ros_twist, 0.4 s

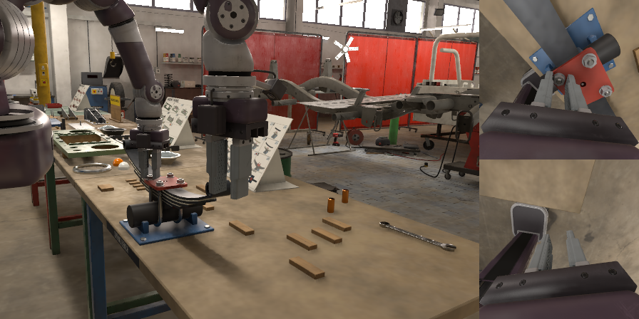R 343 -302 270, 1 1 -100, 35 -94 0, 28. L 438 289 149, 0 0 -100, 70 -71 0, 24. Base. Camera 60 -788 425, 51 83 -20, 85 -52 2

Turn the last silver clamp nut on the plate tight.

right_twist: {linear: {x: 0.000, y: 0.000, z: 0.000}, angular: {x: 0.00, y: 0.00, z: 0.00}}
right_gripper: {position: 0.028}
left_twist: {linear: {x: 0.001, y: 0.000, z: -0.001}, angular: {x: 0.00, y: 0.01, z: 1.23}}
left_gripper: {position: 0.024}
cmd_vel: {linear: {x: 0.000, y: 0.000}, angular: {z: 0.000}}
